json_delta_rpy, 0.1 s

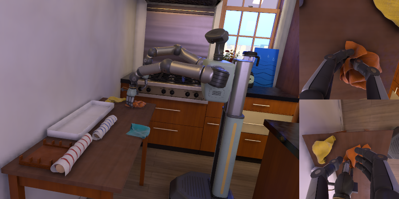R 630 -221 152, 23 1 -97, -97 -1 -23, 31, tips 0 -25 145, 23 23 146, 0 23 147, -23 23 146. L 674 -101 21, 8 -13 -99, -11 -99 12, 0, tips 0 11 146, 23 3 145, 0 -7 148, -23 -26 145. Base. Camera 324 1575 545, 11 -96 -27, -99 -14 8

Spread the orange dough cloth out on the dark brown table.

{}
